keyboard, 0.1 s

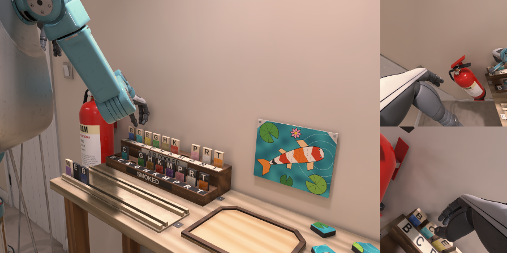R -204 319 1253, 6 99 11, 56 -13 82, 15, tips 15 32 124, 21 62 126, 4 62 125. L -501 47 1155, 0 100 0, -9 0 -100, 96, tips 15 12 123, 21 -106 124, 4 -106 125. Base. Camera 489, 1 26 97, 100 -3 0

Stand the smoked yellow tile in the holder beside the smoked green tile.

R> a8 r7 s10 k5 q9 j2 z5
